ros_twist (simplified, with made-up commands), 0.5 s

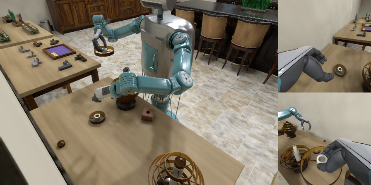R 439 -123 1094, -27 51 -82, 88 47 1, 28, tips 15 24 124, 21 68 125, 4 67 125. L 579 322 1033, -18 -51 -84, -94 33 0, 47, tips 15 -16 125, 21 -78 125, 4 -77 125. Base. Camera 726 942 1542, -37 -70 -61, -88 47 1

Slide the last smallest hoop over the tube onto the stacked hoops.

right_twist: {linear: {x: 0.000, y: 0.000, z: 0.000}, angular: {x: 0.00, y: 0.00, z: 0.00}}
right_gripper: {position: 0.014}
right_thumb: {thumb_x: 0.000, thumb_y: 0.000, thumb_z: 0.000}
right_index: {index_x: 0.000, index_y: 0.000, index_z: 0.000}
right_middle: {middle_x: 0.000, middle_y: 0.000, middle_z: 0.000}
left_twist: {linear: {x: 0.000, y: 0.000, z: 0.000}, angular: {x: 0.00, y: 0.00, z: 0.00}}
left_gripper: {position: 0.047}
left_thumb: {thumb_x: 0.000, thumb_y: 0.000, thumb_z: 0.000}
left_index: {index_x: 0.000, index_y: 0.000, index_z: 0.000}
left_middle: {middle_x: 0.000, middle_y: 0.000, middle_z: 0.000}
cmd_vel: {linear: {x: -0.002, y: 0.071}, angular: {z: -0.495}}
